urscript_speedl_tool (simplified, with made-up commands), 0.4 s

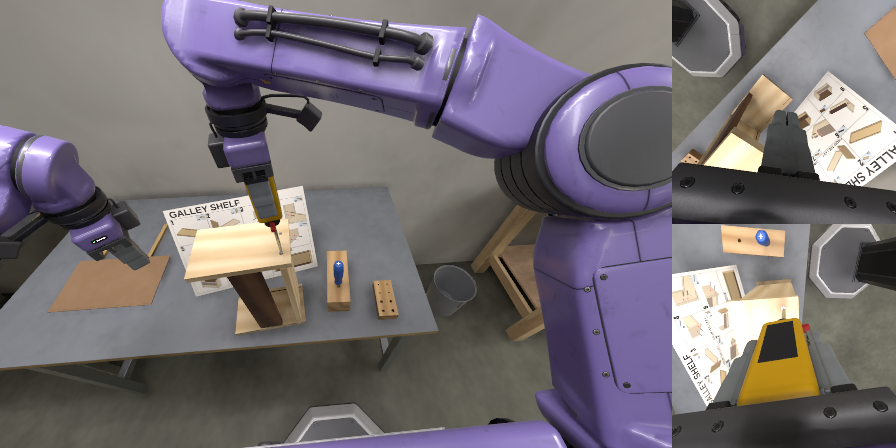R -118 264 297, 1 100 0, 29 0 -96, 46. L -373 377 251, 0 100 1, -65 0 76, 0. Base. Camera 761, 0 74 67, 100 0 0

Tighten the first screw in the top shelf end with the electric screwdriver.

right: speedl(in_tool([0.001, 0.000, 0.027, 0.00, 0.00, 0.00]), a=5)
right: rq_move(157)
left: speedl(in_tool([0.000, 0.000, 0.000, 0.00, 0.00, 0.00]), a=5)
left: rq_move(241)
set_base([0.000, 0.000, 0.000])
